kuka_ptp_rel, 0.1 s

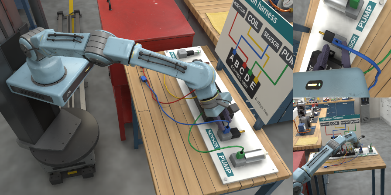R joints 18 66 35 41 -70 55 -155, 866 -139 76, 57 -24 -79, -40 -92 -1, 33. Torso joints 430. Base. Camera 785 -687 744, -22 64 -73, 95 33 1

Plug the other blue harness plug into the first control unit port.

PTP_REL {A1 0.83, A2 -2.98, A3 0.36, A4 3.79, A5 -0.31, A6 0.56, A7 1.65}
